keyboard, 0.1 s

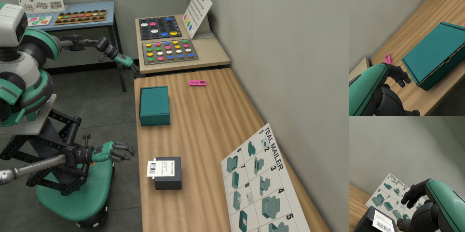R -201 750 543, 83 56 0, 56 -83 2, 27, tips 15 26 125, 24 68 125, 6 68 125, -10 40 66, -21 39 60. L -277 749 1087, 5 100 1, -100 5 8, 55, tips 15 -12 124, 24 -82 125, 6 -82 125, -10 -40 66, -21 -39 60. Base. Camera 1706, -2 70 71, 100 3 0

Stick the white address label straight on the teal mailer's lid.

R> d2 s3 l2
